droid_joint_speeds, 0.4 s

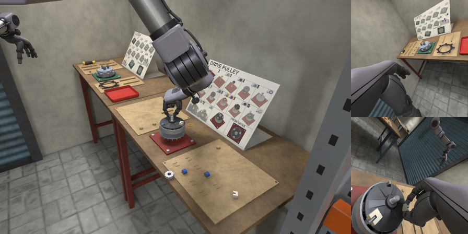R joints -13 34 91 80 -67 -105, 329 -352 106, 25 9 -97, 7 99 11, 5, tips 14 32 124, 22 59 125, 5 44 63, -12 43 56, -28 40 51. L joints 21 21 80 23 -65 -4, 592 425 260, 0 0 -100, -100 0 0, 96, tips 15 12 123, 26 -105 124, 5 -106 125, -16 -106 122, -40 -102 103. Torso joints 742. Base. Camera -541 -424 594, 86 5 -50, 6 -100 0

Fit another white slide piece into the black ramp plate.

[-0.02, 0.00, 0.01, 0.00, 0.04, 0.03, 0.97, -0.007, -0.029, 0.008, 0.002, 0.032, 0.010, 0.000, 0.000, 0.000, 0.000, 0.000, 0.000, 0.000, 0.000, 0.000, 0.00, 0.00, 0.00, 0.00, 0.00, 0.00, 0.00, 0.000, 0.000, 0.000, 0.000, 0.000, 0.000, 0.000, 0.000, 0.000, 0.000, 0.000, 0.000, 0.000, 0.000, 0.000, 0.000, 0.000, 0.000, 0.000]
